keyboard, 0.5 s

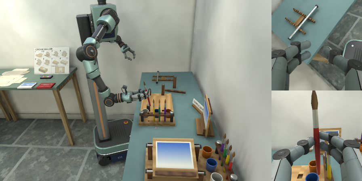R 28 553 968, 98 -18 -7, -7 1 -100, 6, tips 0 -12 145, 12 11 146, -12 11 146. L -71 575 1722, 56 70 -44, -80 34 -49, 22, tips 0 20 146, 12 -19 147, -12 -19 146. Base. Camera 767, -3 48 88, 100 6 0

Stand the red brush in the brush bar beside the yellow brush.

R> x6 L> x1 B -6 -7 -5.4
